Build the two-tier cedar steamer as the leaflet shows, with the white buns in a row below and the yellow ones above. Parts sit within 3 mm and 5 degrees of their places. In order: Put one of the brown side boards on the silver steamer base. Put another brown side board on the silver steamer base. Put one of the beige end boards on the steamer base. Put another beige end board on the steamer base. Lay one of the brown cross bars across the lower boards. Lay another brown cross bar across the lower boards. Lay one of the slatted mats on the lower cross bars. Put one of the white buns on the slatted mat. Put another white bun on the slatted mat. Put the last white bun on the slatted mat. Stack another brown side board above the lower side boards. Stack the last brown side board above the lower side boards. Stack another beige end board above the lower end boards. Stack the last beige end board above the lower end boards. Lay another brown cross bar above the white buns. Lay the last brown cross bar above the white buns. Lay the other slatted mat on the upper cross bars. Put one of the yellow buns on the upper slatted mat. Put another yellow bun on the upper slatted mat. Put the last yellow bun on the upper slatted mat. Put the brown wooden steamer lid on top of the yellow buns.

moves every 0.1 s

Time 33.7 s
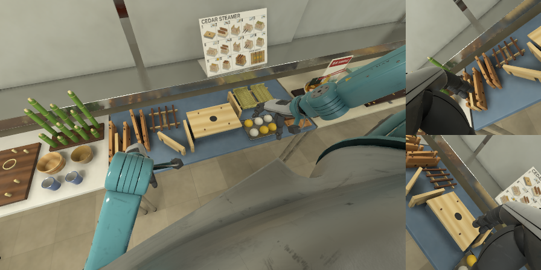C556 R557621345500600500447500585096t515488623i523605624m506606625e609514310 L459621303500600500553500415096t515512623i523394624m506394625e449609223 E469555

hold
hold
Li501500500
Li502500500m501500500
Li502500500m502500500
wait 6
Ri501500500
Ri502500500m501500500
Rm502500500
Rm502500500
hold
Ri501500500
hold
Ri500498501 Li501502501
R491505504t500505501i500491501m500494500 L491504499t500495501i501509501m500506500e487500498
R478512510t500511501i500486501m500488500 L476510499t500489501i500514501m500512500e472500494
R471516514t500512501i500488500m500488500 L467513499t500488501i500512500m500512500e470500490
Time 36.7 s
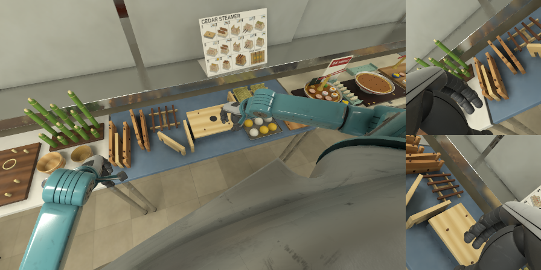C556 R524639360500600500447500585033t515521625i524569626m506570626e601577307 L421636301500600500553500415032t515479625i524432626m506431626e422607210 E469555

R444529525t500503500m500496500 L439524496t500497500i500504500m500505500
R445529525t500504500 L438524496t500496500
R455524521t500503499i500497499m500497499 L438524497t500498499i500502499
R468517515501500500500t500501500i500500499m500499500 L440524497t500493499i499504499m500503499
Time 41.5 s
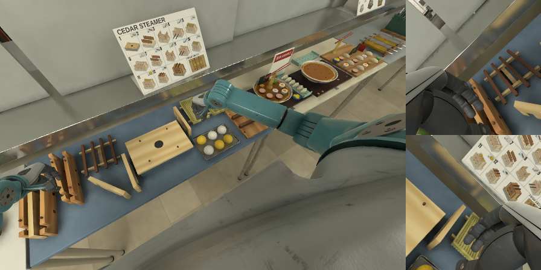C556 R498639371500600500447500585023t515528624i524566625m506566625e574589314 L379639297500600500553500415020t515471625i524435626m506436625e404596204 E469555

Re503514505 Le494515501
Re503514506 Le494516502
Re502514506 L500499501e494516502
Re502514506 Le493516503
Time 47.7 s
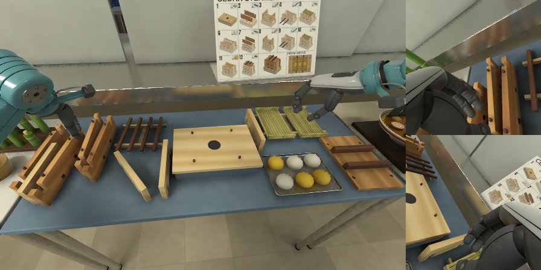C545 R571571345486598512436482574023t515528624i524566625m506566625e621569271 L413582336500600500569500428020t515471625i524435626m506436625e388567267 E495545

R518502502506475506500 L487516521500472501500e510490516
R517502500505474506500 L487517521500473500500e511489517
R518502498505474506500 L487517521501473500500e512487517
R517501495505474506500 L486516520501472500500e515487518
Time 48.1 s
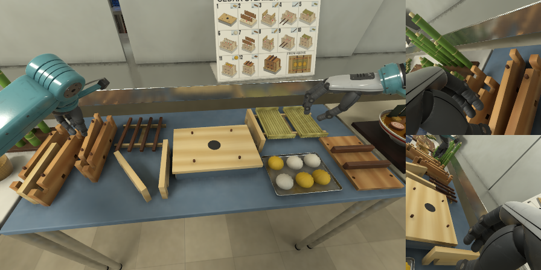C545 R578572345472595511415470544023t515528624i524566625m506566625e620570272 L407589345500600500592500462020t515471625i524435626m506436625e393563274 E495545

R518502492505474507500 L487516520501472500500e520489521
R518502490504475507500 L488516520500473500500e525493522
R514502491503479505500 L488516521500473501500
R510501493502485503500 L487516520501473501500
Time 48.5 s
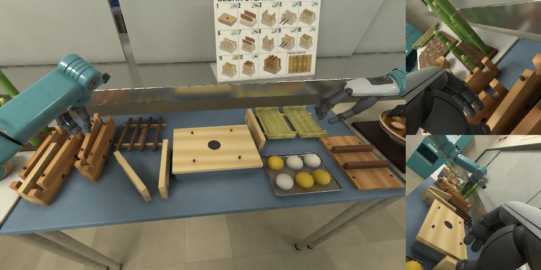C545 R584572341460592506409460512023t515528624i524566625m506566625e617569276 L401596353500600500600500502020t515471625i524435626m506436625e404559283 E495545

R505500496501492501500e500493504 L490514516501478500500
L493510511500484500500
L497505505500492501500
L499502502
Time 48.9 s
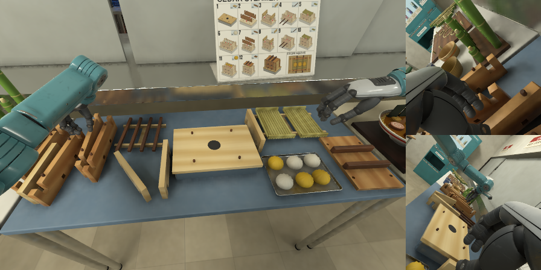C545 R585572340459591504409459508023t515528624i524566625m506566625e617567277 L399599357500600500598500522020t515471625i524435626m506436625e416555290 E495545

hold
hold
L501506500
L501513500
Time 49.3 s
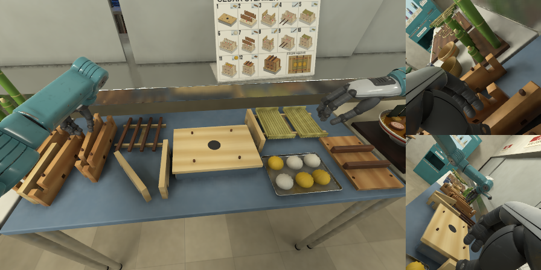C545 R585572340460591504409459508023t515528624i524566625m506566625e617567278 L399601357500600500598500522020t515471625i524435626m506436625e416556290 E495545

L500519500500500499500
L500521500
L500514500
L501506500
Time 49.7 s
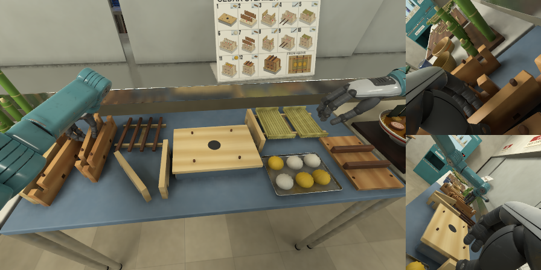C545 R585572340460591504409459508023t515528624i524566625m506566625e617567277 L399608357501600500598500522020t515471625i524435626m506436625e417559290 E495545

L500501500
hold
Lt500496500i500504500m500502501
Lt500494500i500506500m500504501
Lt500494500i500507500m500505500
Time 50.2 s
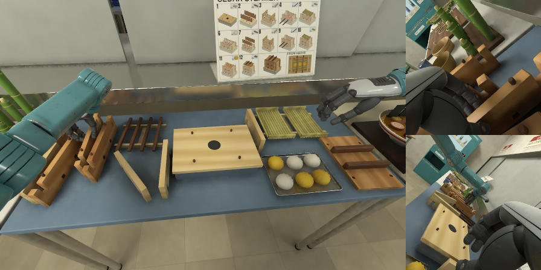C545 R585572340460591504409459508023t515528624i524566625m506566625e617567277 L399608357501600500598500522015t515468625i524438626m506437626e417559290 E495545

Li500507499m500506499
Lt500497499i500503499m500502499
Lt500491497i499504498m500502498
Lt501486495i499505498m500504498
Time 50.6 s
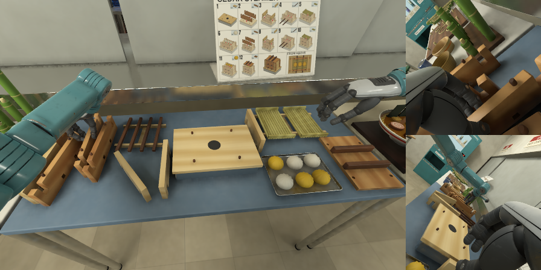C545 R585572340460591504409459508023t515528624i524566625m506566625e617567277 L399608357501600500598499522013t515468625i524441626m506440625e417559290 E495545

Lt502484495i499507498m500506498
L500497500
L500485500i498508497m500507497
L500471500
